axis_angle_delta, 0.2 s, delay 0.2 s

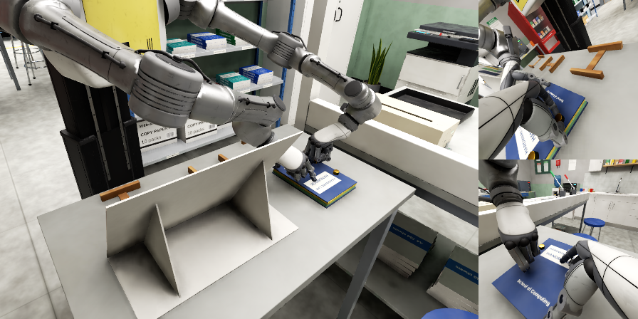R 567 207 38, -1 53 -85, 100 -3 -3, 73, tips 9 -10 132, 17 110 135, 7 47 81, -11 43 72. L 593 308 27, -2 -3 -100, 64 77 -4, 4, tips 17 -37 122, 18 -66 124, 7 -47 72, -11 -44 64. Base. Camera 832 -529 565, -45 70 -55, 82 57 4

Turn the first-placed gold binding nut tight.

right position: -0.3 0.0 -1.2; rotation: -0.50 0.09 0.86 0.6; gripper: 5.8; thumb: 0.1 0.4 0.1; index: -0.2 -1.2 0.2; middle: 0.0 0.0 0.0; ring: 0.1 0.0 0.0
left position: 0.1 0.2 -0.1; rotation: 0.05 0.04 1.00 13.0; gripper: 0.7; thumb: 0.0 0.3 0.0; index: 0.0 -0.1 -0.1; middle: 0.0 0.0 0.1; ring: 0.0 0.0 0.2
base: 0.0 0.0 0.0
